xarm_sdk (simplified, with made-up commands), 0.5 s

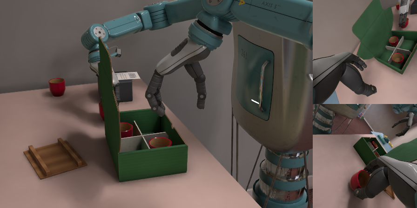R 514 -197 46, 10 5 -99, -22 98 3, 54, tips 15 10 124, 21 79 125, 4 78 125. L 425 232 219, -14 4 -99, -94 30 14, 63, tips 15 -8 124, 21 -86 125, 4 -86 125. Base. Camera 653 911 525, -23 -89 -39, -97 25 0
right.set_servo_cartesian([514.4, -196.9, 46.3, 178.4, 6.0, -167.4])
right.set_gripper_position(474)
right.move_thumb(14.8, 10.2, 124.4)
right.move_index(21.1, 79.4, 125.3)
right.move_middle(3.8, 78.1, 125.5)
left.set_servo_cartesian([424.9, 232.2, 219.4, 171.8, -0.1, -107.5])
left.set_gripper_position(558)
left.move_thumb(15.0, -7.7, 124.5)
left.move_index(20.9, -85.6, 125.4)
left.move_middle(4.0, -85.7, 125.4)
base.move(0.0, 0.0, 0.0)

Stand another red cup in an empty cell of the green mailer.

right.set_servo_cartesian([514.4, -196.9, 46.8, 178.4, 6.0, -167.4])
right.set_gripper_position(320)
right.move_thumb(16.0, 25.5, 123.4)
right.move_index(21.0, 70.7, 124.3)
right.move_middle(4.1, 74.8, 124.5)
left.set_gripper_position(562)
left.move_thumb(14.8, -7.4, 124.5)
left.move_index(20.9, -85.4, 125.4)
left.move_middle(4.0, -85.9, 125.5)
